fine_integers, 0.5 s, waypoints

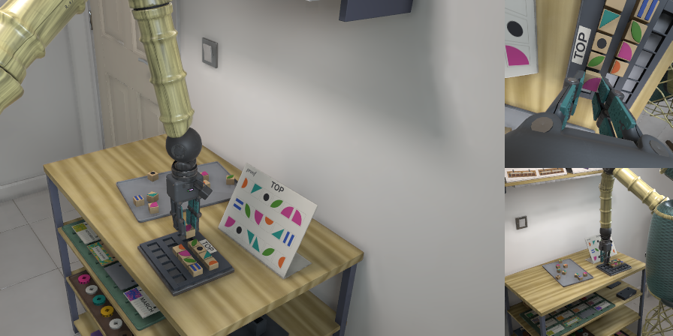R 544 -407 69, 0 0 -100, -83 56 0, 25. Base. Camera -412 -933 825, 83 30 -47, 36 -93 4
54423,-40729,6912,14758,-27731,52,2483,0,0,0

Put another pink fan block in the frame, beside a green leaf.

54423,-40729,4712,14758,-27736,43,1501,-14,1,9
